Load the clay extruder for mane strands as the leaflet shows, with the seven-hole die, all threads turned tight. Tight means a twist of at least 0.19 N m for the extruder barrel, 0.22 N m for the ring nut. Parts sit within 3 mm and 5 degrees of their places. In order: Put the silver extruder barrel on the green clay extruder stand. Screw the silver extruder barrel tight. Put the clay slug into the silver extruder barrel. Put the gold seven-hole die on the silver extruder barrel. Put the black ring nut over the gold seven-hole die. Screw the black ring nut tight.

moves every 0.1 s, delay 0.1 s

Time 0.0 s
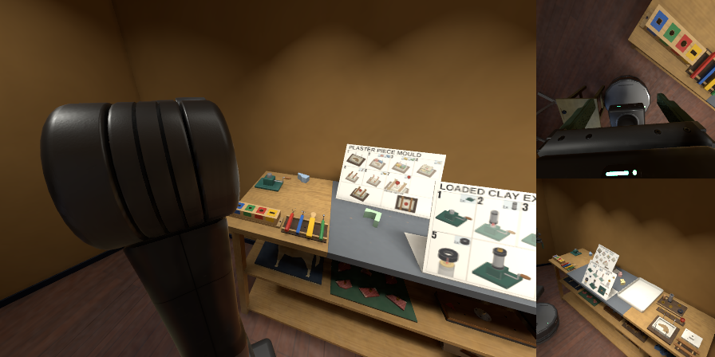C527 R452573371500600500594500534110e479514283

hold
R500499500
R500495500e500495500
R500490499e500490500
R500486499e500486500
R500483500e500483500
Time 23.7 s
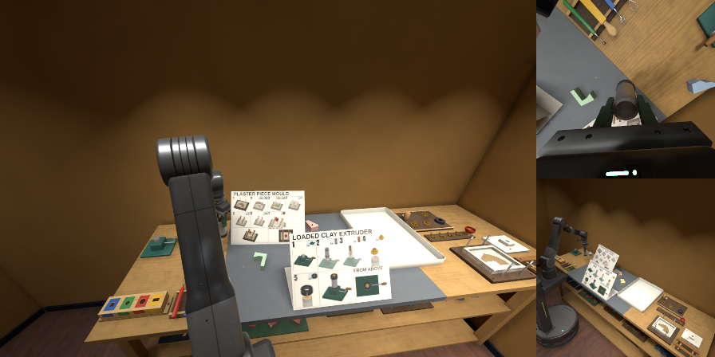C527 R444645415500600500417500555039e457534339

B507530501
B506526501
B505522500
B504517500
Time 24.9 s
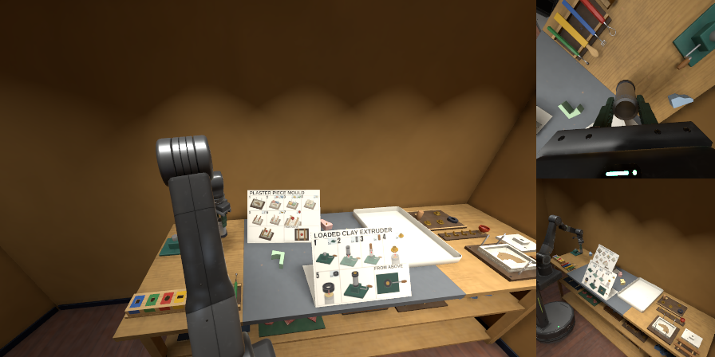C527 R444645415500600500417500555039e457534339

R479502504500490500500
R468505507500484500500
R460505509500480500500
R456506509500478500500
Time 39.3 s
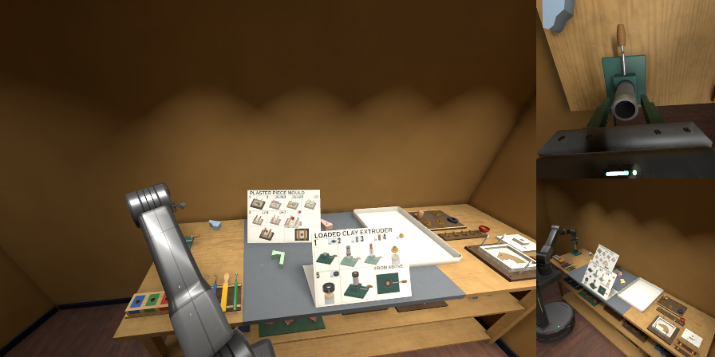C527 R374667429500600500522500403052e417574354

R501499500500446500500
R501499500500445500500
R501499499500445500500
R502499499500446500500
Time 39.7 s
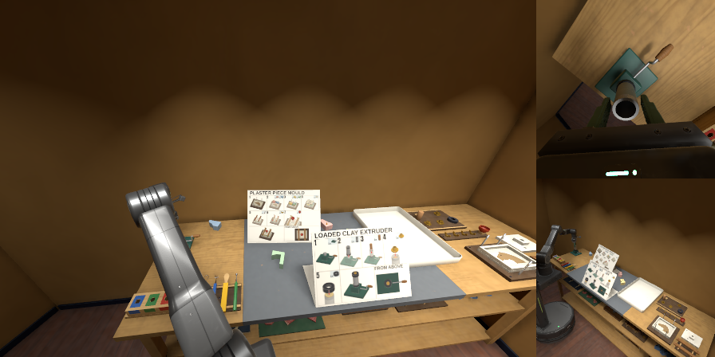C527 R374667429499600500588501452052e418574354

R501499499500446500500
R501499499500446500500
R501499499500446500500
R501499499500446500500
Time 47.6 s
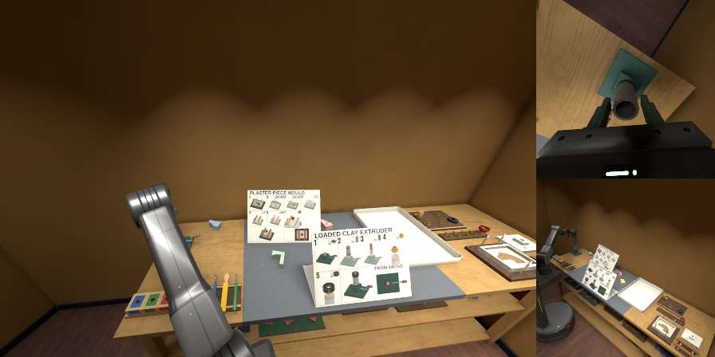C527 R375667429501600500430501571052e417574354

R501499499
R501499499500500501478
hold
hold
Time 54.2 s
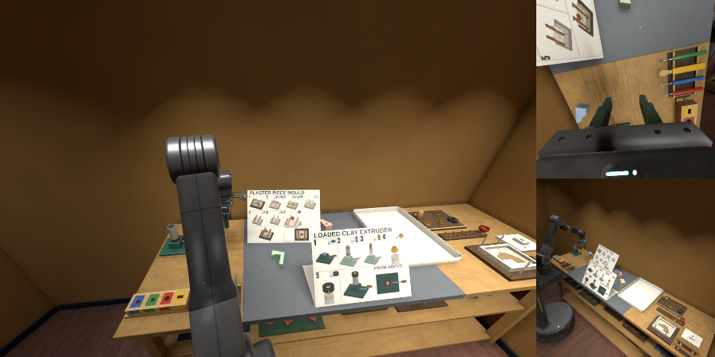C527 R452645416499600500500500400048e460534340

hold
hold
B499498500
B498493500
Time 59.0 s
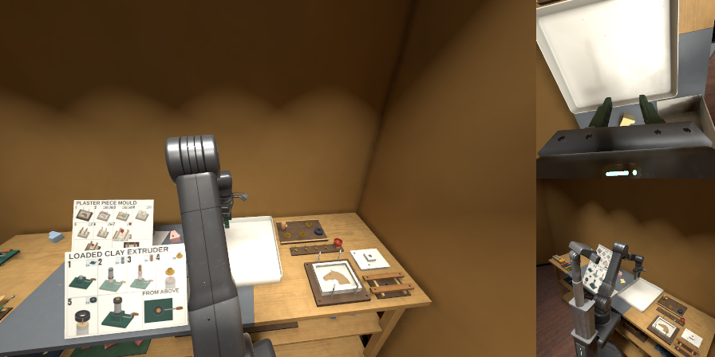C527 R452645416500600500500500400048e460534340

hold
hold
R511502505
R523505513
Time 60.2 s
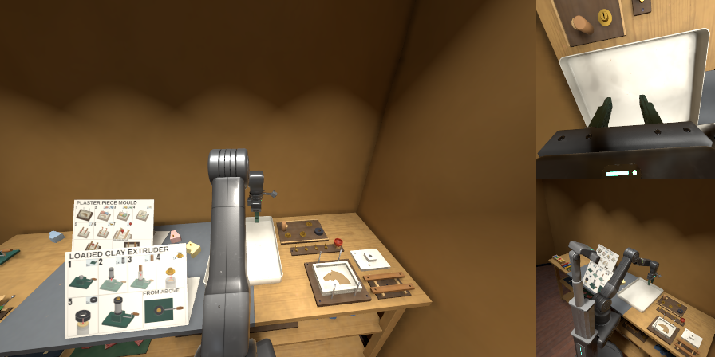C527 R488654437499600499501499400048e475547358

R543511525501500499500
R543510525
R542511524
R541513523
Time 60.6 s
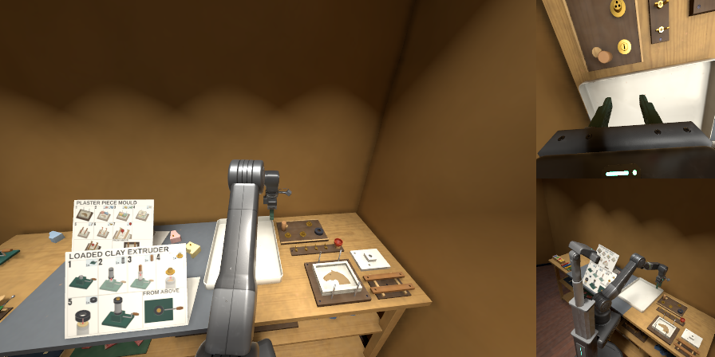C527 R507659449500600499501499400048e484558367

R538520522
R533526519
R521526511501499500500
R509521504
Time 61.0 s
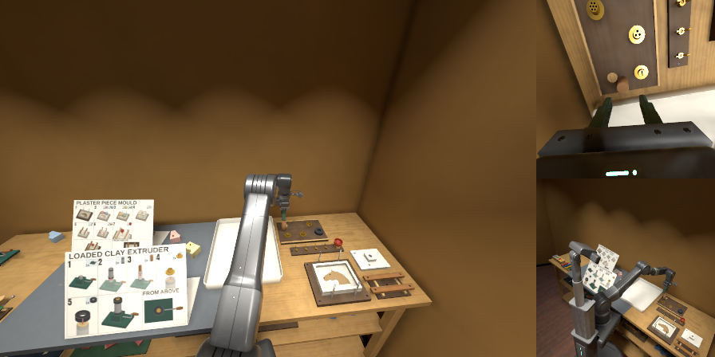C527 R523669458499600499501499400048e494574376

R501511500
R499503499
hold
hold
hold
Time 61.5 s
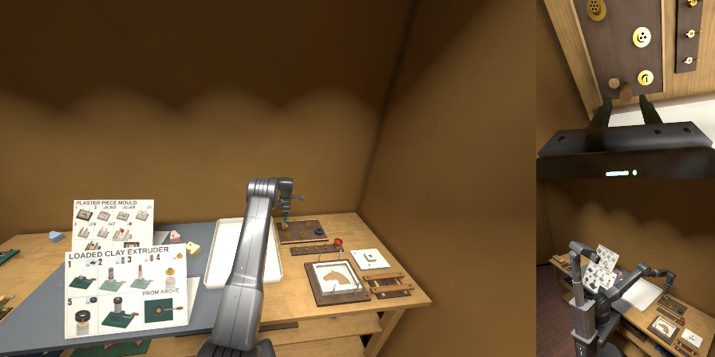C527 R524674459499600500502500400048e495579378

hold
R498498499
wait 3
R499508498
R499516498
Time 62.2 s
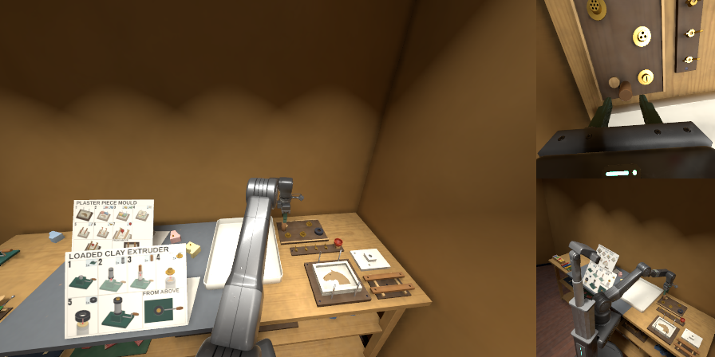C527 R524674459499600500502500400048e495579378

R498518499
R498515499
R499509499
hold
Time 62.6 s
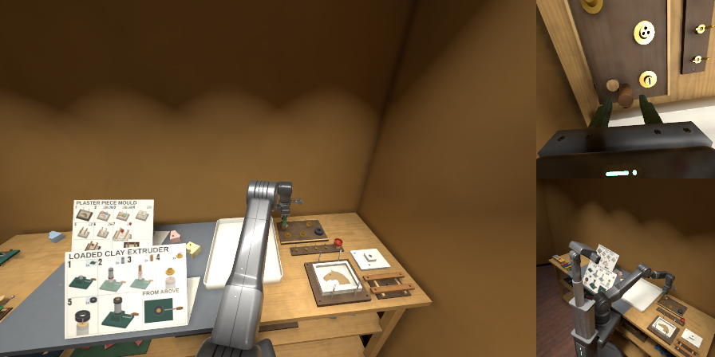C527 R523681459499600500502500400048e495582380

hold
R500498498500500500472
hold
hold
hold
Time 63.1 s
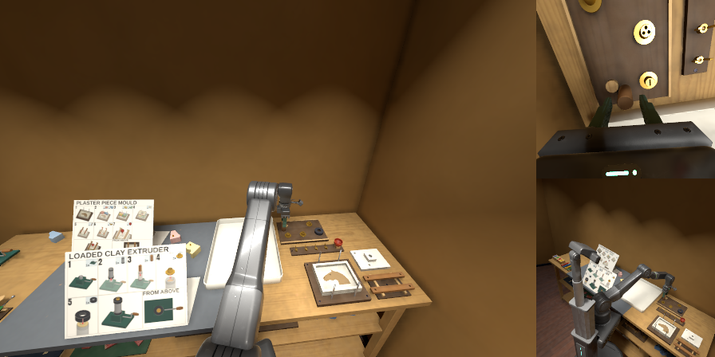C527 R524682458499600500502500400048e495583380

hold
R499499499
hold
R499499499500500500492
hold
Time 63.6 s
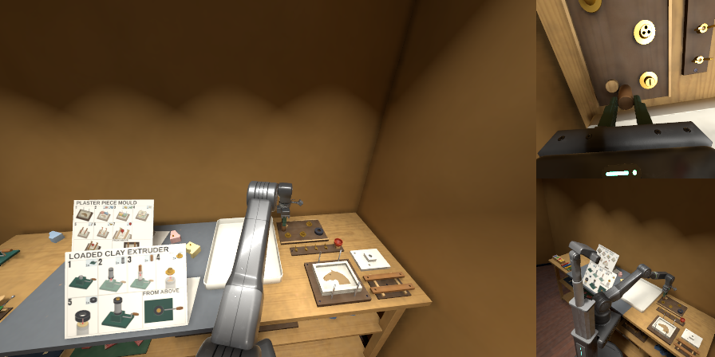C527 R523682459499600500502500400028e495583380

hold
R499486499500498500500
R499473499500494500500
R498460498500491500500
R495454495500489500500
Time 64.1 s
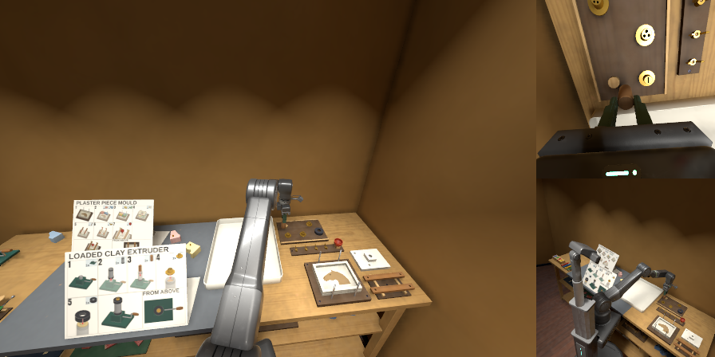C527 R523675458499600500508500400028e495580379

R486453491500487500500
R477459486500486500500
R468469481500486500500
R461478478500487500500
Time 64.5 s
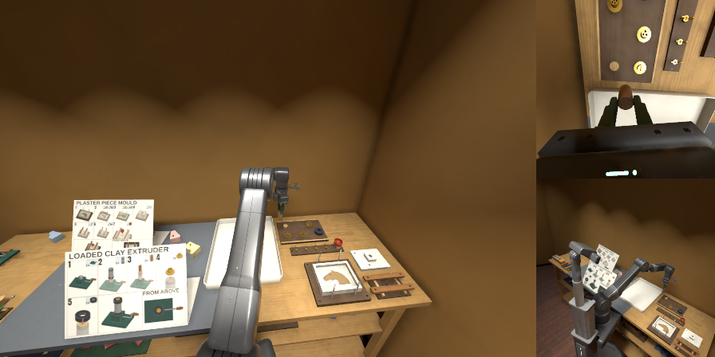C527 R516656454499600500527500404028e491567372

R458486476500488500500
R457491474500489500500
R457494474500489500500
R456494474499489500500
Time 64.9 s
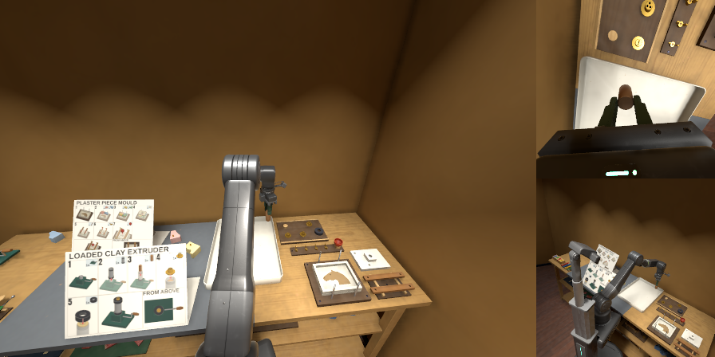C527 R497651444500600500545500410028e482553363

R456493474499489500500
R456493474500489500500
R456494475500489500500
R456494475500489501500
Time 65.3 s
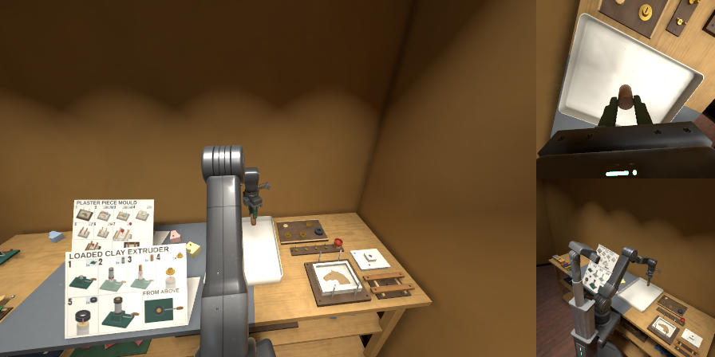C527 R478648433500600500559500420028e472544354

R457494474500489501500
R457494474500489500500
R457494475500489500500
R460494476499490500500
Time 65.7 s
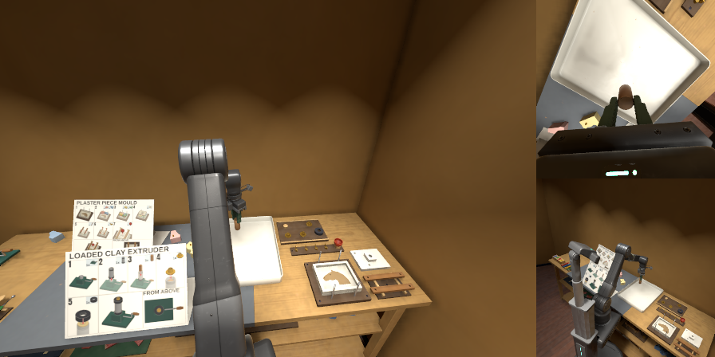C527 R459646422500600500572500431028e464537346

R469495481500492500500
R478496487500494501500
R489498493
hold
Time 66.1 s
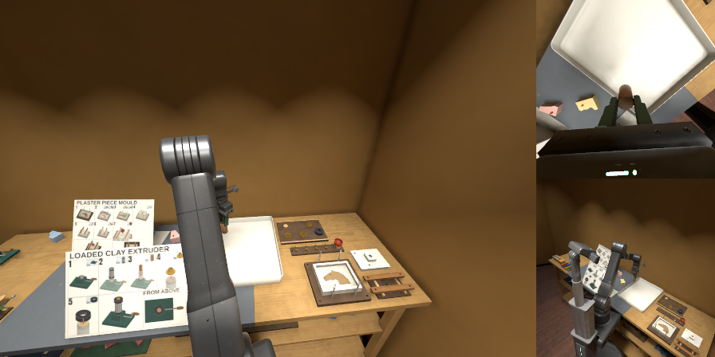C527 R446645415500600500580500439028e458534340

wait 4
R501499499
hold
R501499499
hold
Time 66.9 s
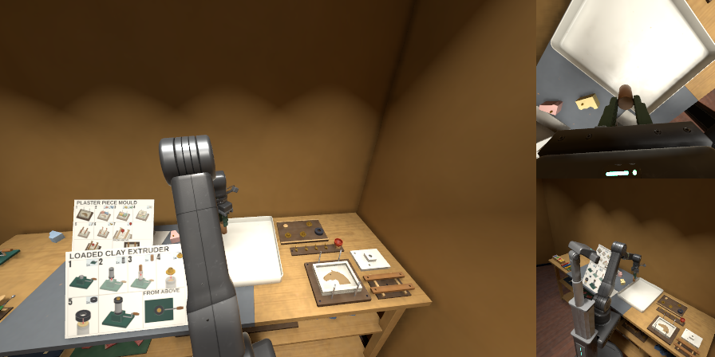C527 R446645415500600500579500439028e458534339

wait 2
B501502500
B502507500
B503512500
B504517500
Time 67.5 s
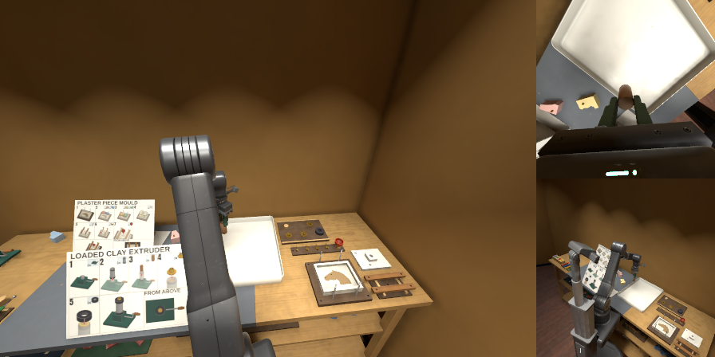C527 R446645415499600499579500439028e458534339

B505522500
B506526500
B507531500
B508535500
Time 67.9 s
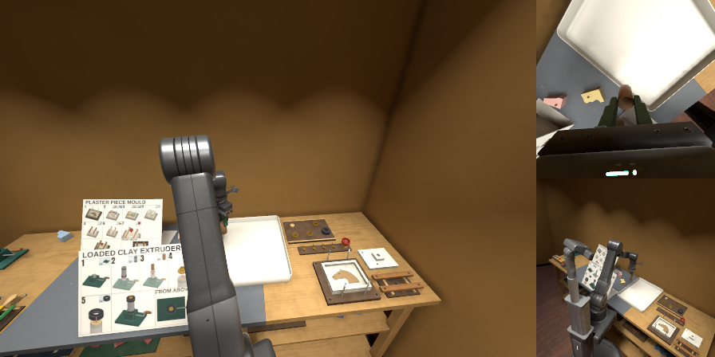C527 R446645415499600499579500439028e459534340

B509539500
B511543500
B512547500
B512551500
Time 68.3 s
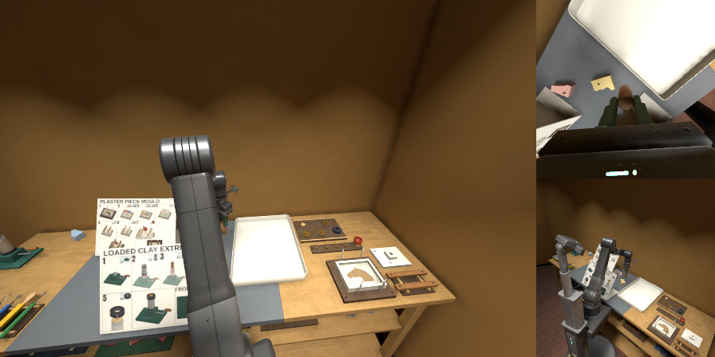C527 R446645415499600500579500439028e460534340

B513554500
B514557500
B514560500
B515563499
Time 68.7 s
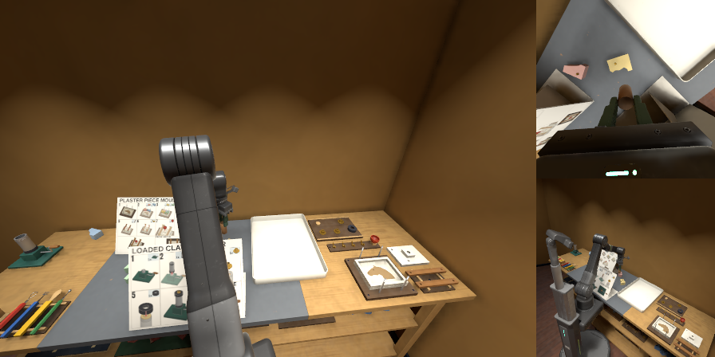C527 R446645415499600499579500439028e461534340

B516565499
B516566500
B516568500
B516569500
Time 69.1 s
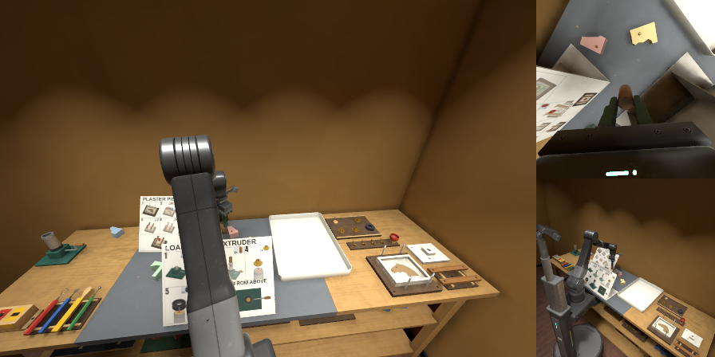C527 R446645415500600499579500439028e462534340

R500499499 B517570500
B517571500
B517572500
B517571500
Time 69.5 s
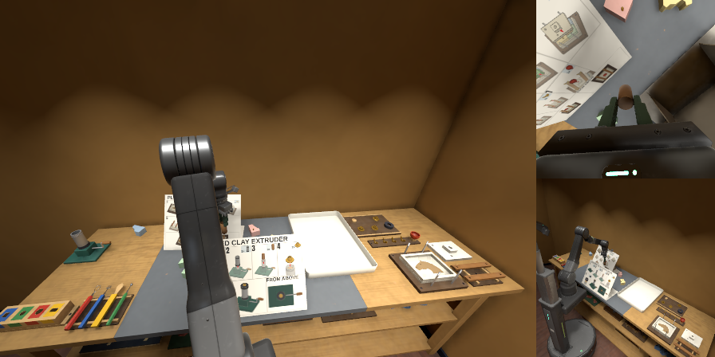C527 R446645415500600499579500439028e462534340

B517571500
B517570500
B517569500
B516567500
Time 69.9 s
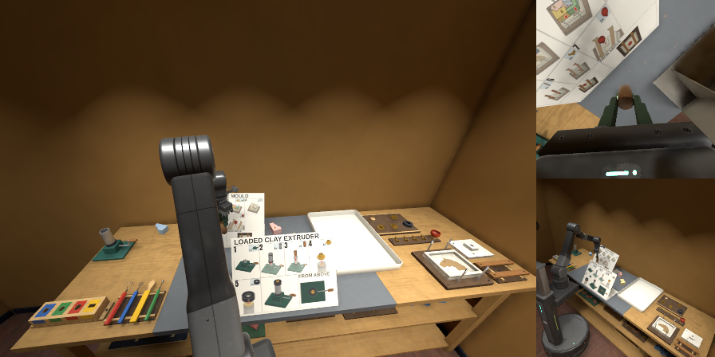C527 R447645415500600500579500439028e462534340

B516566499
B515564499
B515561500
B514558500
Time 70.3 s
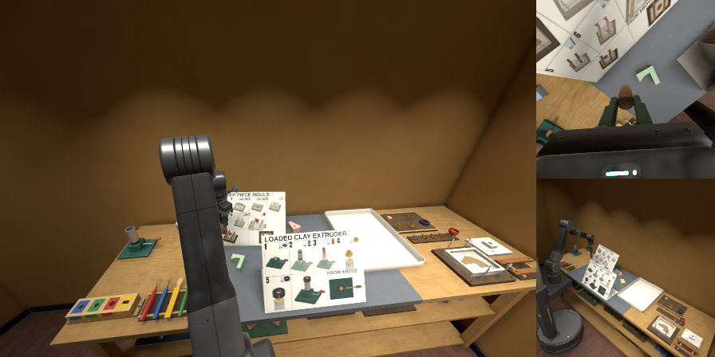C527 R447645415500600499579500439028e462534340

B513556500
B512553500
B512549500
B511545500
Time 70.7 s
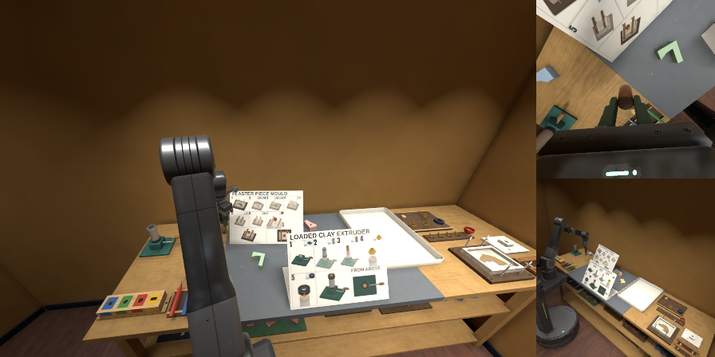C527 R447645415500600500579500439028e461534340

B510541500
B509537500
B508533500
B507529500
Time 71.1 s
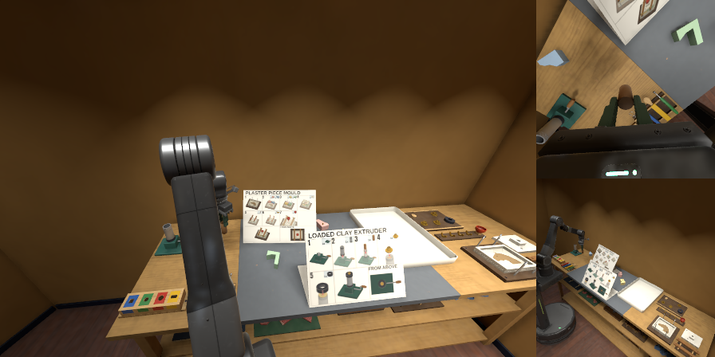C527 R447645415500600500579500439028e460534340

B506524500
B505519500
B503515500
B502510500
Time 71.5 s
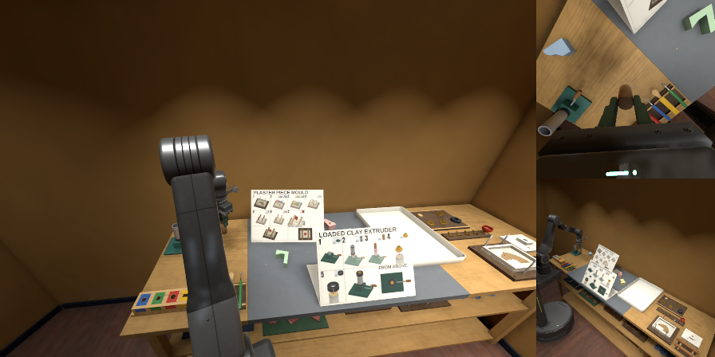C527 R447645415500600500579500439028e459534339

B501505500
hold
hold
hold
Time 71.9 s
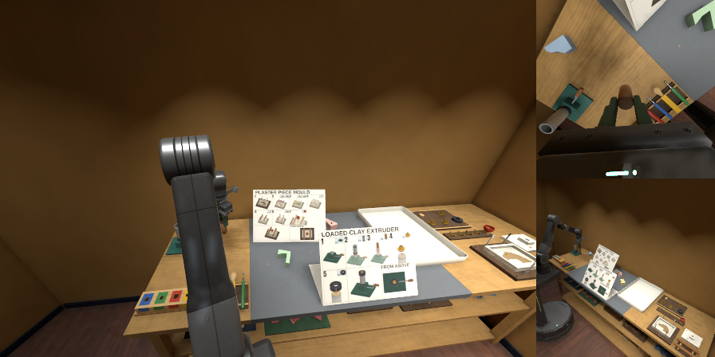C527 R447645415500600500579500439028e458534339

hold
R498499500
R487498502500497500500
R474497505500493500500
R461495508500490500500
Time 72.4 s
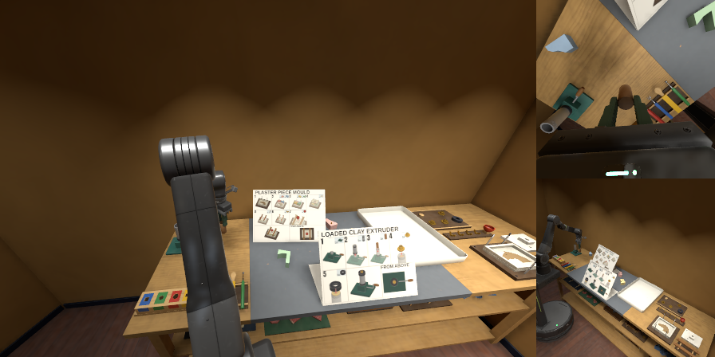C527 R444644416499600499581500441028e457535340

R453494510500488500500
R449494511500487500500
R448494511500487501500
R449494511501487501500
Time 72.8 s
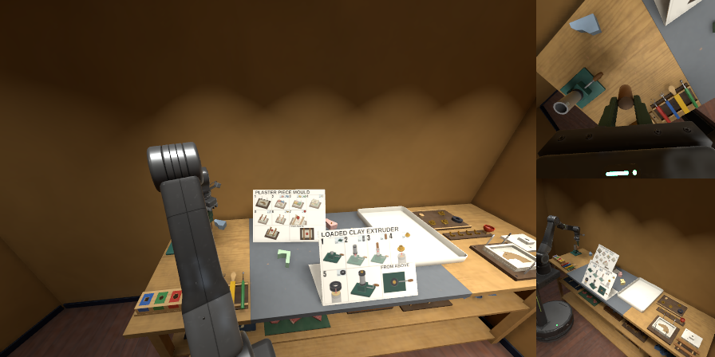C527 R425642421500600499590499456028e447540343

R449494511501487501500
R449494511500488500500
R449495512500488500500
R451498511500487501500
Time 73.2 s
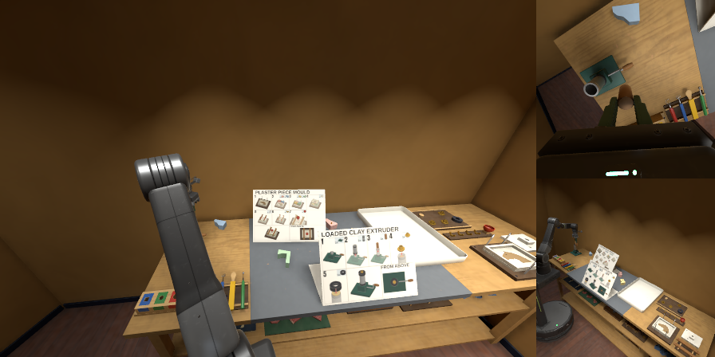C527 R401640426500600499597500474028e436549347

R456502510500486501500
R471511506500489501500
R488517502501492500500
R498511500
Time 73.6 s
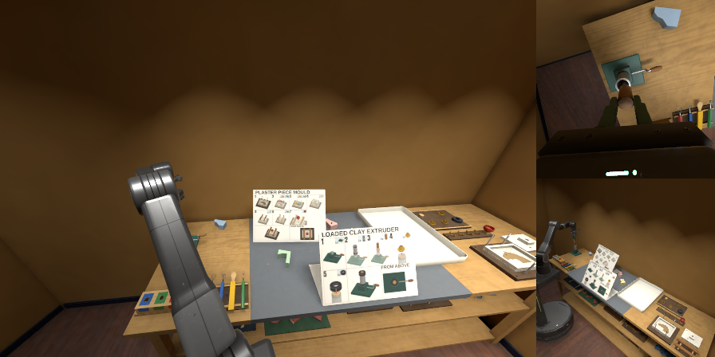C527 R383642430500600499600500493028e425562351

R501502499500499501500
R502499500
R502499500500500500500
R501500500
